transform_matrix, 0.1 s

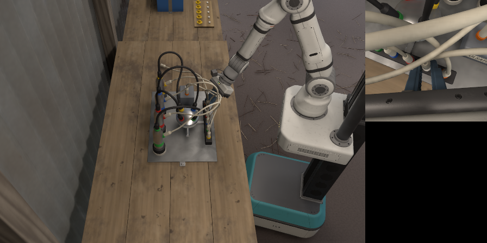R 502 94 933, 44 40 -80, 68 -73 0, 14. Base. Camera 332 1122 2057, 18 -61 -77, -96 -28 0
matrix: 0.586 0.682 0.437 0.502 0.550 -0.731 0.404 0.094 0.595 0.004 -0.804 0.933; gripper: 0.014
base: 0.000 0.000 0.000

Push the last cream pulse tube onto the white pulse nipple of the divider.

matrix: 0.588 0.682 0.435 0.504 0.545 -0.731 0.410 0.095 0.598 -0.004 -0.802 0.929; gripper: 0.000
